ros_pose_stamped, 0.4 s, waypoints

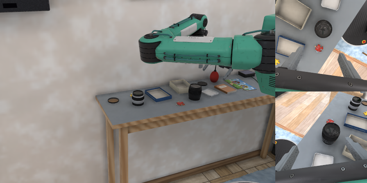R 451 -102 132, -1 83 -55, 96 17 23, 110. L 495 41 207, 0 0 -100, -100 7 0, 82. Base. Camera -225 1115 619, 66 -63 -41, -69 -73 1
right_pose: {position: {x: 0.4509, y: -0.1020, z: 0.1324}, orientation: {x: -0.525, y: -0.707, z: -0.376, w: 0.288}}
right_gripper: {position: 0.1100}
left_pose: {position: {x: 0.4951, y: 0.0413, z: 0.2071}, orientation: {x: 0.681, y: -0.732, z: -0.001, w: 0.001}}
left_gripper: {position: 0.0820}
base: {forward: 0.0000, left: 0.0000, turn_left: 0.000}

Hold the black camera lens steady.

right_pose: {position: {x: 0.4635, y: -0.0783, z: 0.0896}, orientation: {x: -0.626, y: -0.535, z: -0.453, w: 0.341}}
left_pose: {position: {x: 0.4906, y: 0.0075, z: 0.1521}, orientation: {x: 0.496, y: -0.868, z: -0.001, w: 0.003}}
